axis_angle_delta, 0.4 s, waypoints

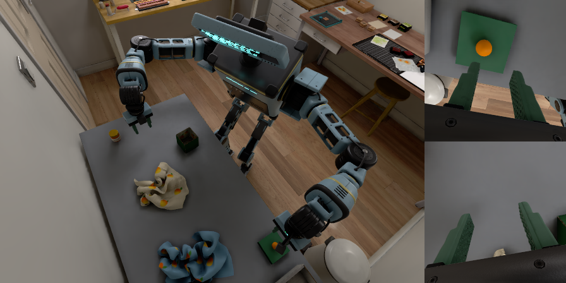R 569 -259 118, 0 0 -100, -97 25 0, 56. L 580 472 110, 5 -3 -100, -34 -94 1, 38. Base. Camera 861 331 930, -45 -31 -84, -62 79 5

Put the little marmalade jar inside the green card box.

right position: 8.9 -12.7 -1.1; rotation: -0.54 0.03 -0.84 0.6
left position: 0.8 1.8 -2.2; rotation: 0.48 0.88 -0.03 3.5
base: 0.0 0.0 0.0
